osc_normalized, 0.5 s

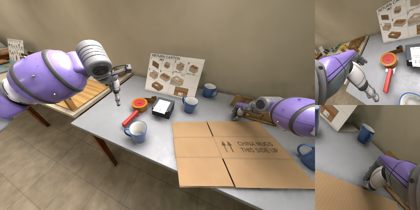R 679 -403 805, 0 0 -100, 100 -3 0, 2, tips 15 34 124, 21 51 125, 4 51 126, -12 52 122. L 548 245 1003, 0 0 -100, -91 -42 0, 96, tips 15 12 123, 21 -104 125, 4 -106 125, -12 -106 122. Base. Head 7 41. Camera 179 11 1291, 75 10 -66, 13 -99 0

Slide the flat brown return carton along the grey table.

[0.000, -0.001, -0.007, 0.000, 0.000, 0.000, 1.00, 0.000, 0.030, -0.004, 0.000, -0.012, -0.005, 0.000, -0.006, -0.006, 0.000, 0.000, 0.000, 0.000, 0.000, 0.000, 0.000, 0.000, 0.000, -1.00, 0.000, 0.000, 0.000, 0.000, 0.000, 0.000, 0.000, 0.000, 0.000, 0.000, 0.000, 0.000, 0.000, 0.000, 0.000, 0.000, 0.000]
